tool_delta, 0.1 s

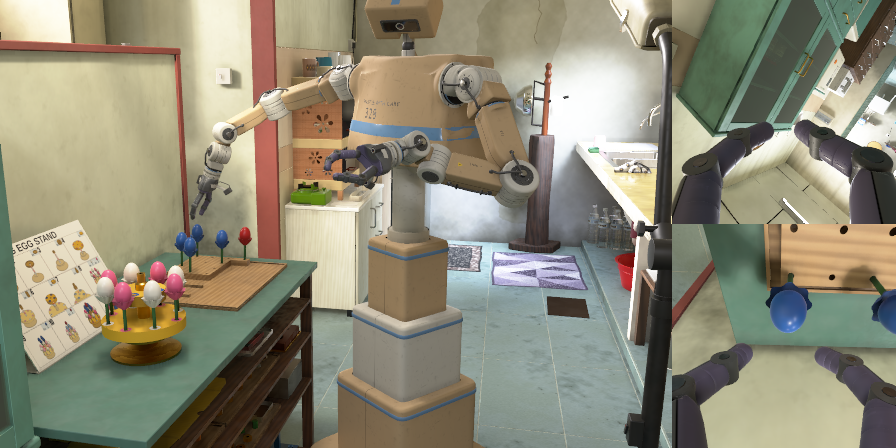R -489 508 2354, -38 92 10, -25 0 -97, 50, tips 0 -34 146, 0 33 146. L -5 224 1463, -78 14 -62, 58 52 -62, 16, tips 0 16 146, 0 -16 147. Base. Camera 691, 0 23 97, 100 1 0

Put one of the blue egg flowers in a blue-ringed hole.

R513504531500500500501t500499500i500500500 L500500500500500500500t500500500i500500500 B500500500
